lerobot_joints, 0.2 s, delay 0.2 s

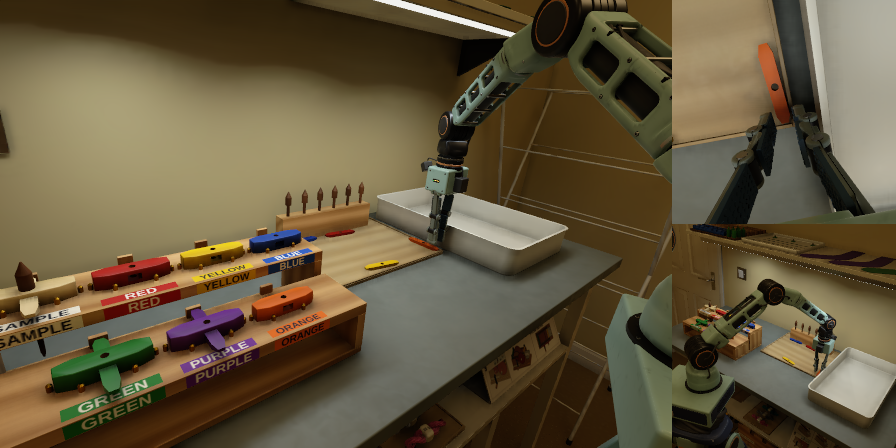R joints 43 50 -5 77 5 54 -33, 446 -429 52, 0 0 -100, -28 -96 0, 22. Torso joints 385. Base. Camera 224 499 409, 46 -81 -36, -85 -52 7
{"j1.pos": 42.6, "j2.pos": 50.3, "j3.pos": -5.5, "j4.pos": 76.7, "j5.pos": 5.3, "j6.pos": 53.5, "j7.pos": -32.8, "grip.pos": 16, "t1.pos": 385.4, "forward.pos": 0.0, "left.pos": 0.0, "turn_left.pos": 0.0}

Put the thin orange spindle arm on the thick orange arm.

{"j1.pos": 42.5, "j2.pos": 50.7, "j3.pos": -5.4, "j4.pos": 76.5, "j5.pos": 5.4, "j6.pos": 53.3, "j7.pos": -32.8, "grip.pos": 20, "t1.pos": 385.3, "forward.pos": 0.0, "left.pos": 0.0, "turn_left.pos": 0.0}
